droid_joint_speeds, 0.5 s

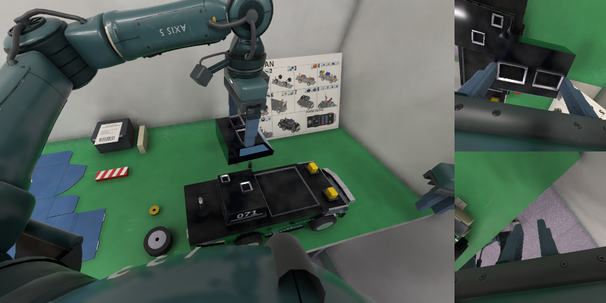R joints 96 71 -103 103 -91 82 31, 433 -381 114, 1 -1 -100, 0 -100 1, 23. L joints 101 28 -84 99 -79 99 15, 435 82 255, 1 0 -100, 85 53 1, 98. Torso joints 381. Base. Head 16 46. Camera 107 22 511, 67 19 -72, 27 -96 0

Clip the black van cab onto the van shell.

[0.00, 0.00, 0.00, 0.00, 0.00, 0.00, 0.00, 0.79, 0.01, -0.52, 0.00, -0.03, 0.01, -0.09, 0.39, 0.20, 0.000, 0.000, 0.000, 0.000, 0.00, 0.00]
